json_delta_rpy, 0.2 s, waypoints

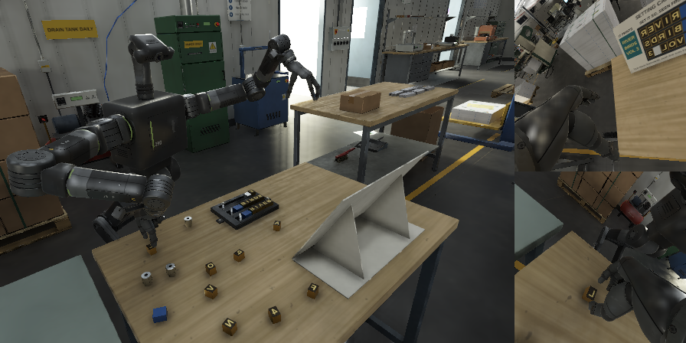R 324 -358 51, 0 0 -100, -94 33 0, 25, tips 15 20 124, 15 74 126, 6 44 74, -10 40 66, -21 39 60. L 540 338 356, 0 0 -100, -100 1 0, 96, tips 15 12 123, 21 -106 124, 4 -106 125, -13 -107 122, -28 -104 102. Base. Camera 980 -852 612, -44 79 -42, 88 47 -4

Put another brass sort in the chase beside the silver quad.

{"right": {"position": {"x": -0.8, "y": -1.1, "z": -10.0}, "rotation": {"roll": 0.1, "pitch": 0.0, "yaw": -0.1}, "grip": 0.19, "thumb": {"thumb_x": 0.0, "thumb_y": 4.5, "thumb_z": 0.0}, "index": {"index_x": 0.0, "index_y": -5.5, "index_z": 0.0}, "middle": {"middle_x": 0.0, "middle_y": 0.2, "middle_z": -0.1}, "ring": {"ring_x": -0.3, "ring_y": 0.0, "ring_z": -0.6}, "little": {"little_x": 0.2, "little_y": 0.0, "little_z": 0.1}}, "left": {"position": {"x": -0.1, "y": 0.1, "z": 0.0}, "rotation": {"roll": -0.1, "pitch": 0.0, "yaw": 0.0}}}
